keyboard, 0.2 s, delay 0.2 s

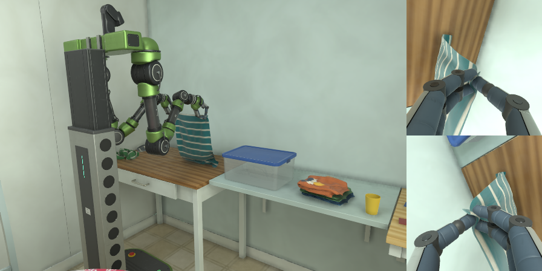R 4 253 1872, 41 78 47, -69 60 -40, 0, tips 0 -6 141, 12 7 143, -12 6 144. L -215 253 2061, 41 78 47, 34 -61 72, 0, tips 0 6 145, 12 -5 147, -12 -5 147. Base. Camera 1400, 0 20 98, 100 2 0

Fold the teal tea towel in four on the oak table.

R> a12 f15 s16 k2 j2 L> a12 f15 s16 k2 j2
